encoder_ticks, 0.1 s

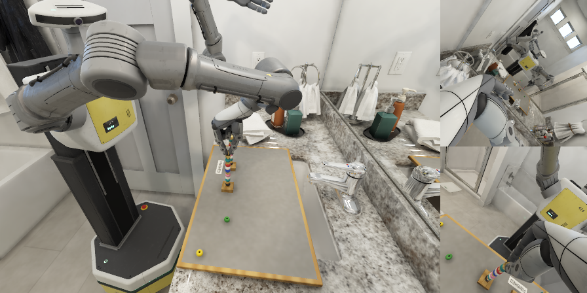R joints 111 37 -119 61 -35 107 21, 601 -122 169, 0 0 -100, -98 -19 0, 0, tips 17 41 134, 19 55 135, 7 48 68, -11 46 60. L joints 74 57 -2 119 68 -99 136, 608 229 552, 50 -85 -19, -77 -53 35, 104, tips 9 10 133, 25 -112 135, 7 -113 135, -11 -113 131. Torso joints 677. Base. Camera 716 -609 512, -23 80 -55, 97 26 -2
3316,2463,695,2743,1655,3269,2284,0,17,41,134,19,55,135,7,48,68,-11,46,60,2890,2696,2023,3399,2821,920,3600,104,9,10,133,25,-112,135,7,-113,135,-11,-113,131,677,0,0,2048

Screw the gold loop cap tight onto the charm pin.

3316,2464,697,2744,1654,3269,2282,0,17,39,133,18,58,135,7,48,68,-11,45,61,2891,2696,2023,3398,2820,920,3600,104,9,10,133,25,-112,135,7,-113,135,-11,-113,131,677,0,0,2048
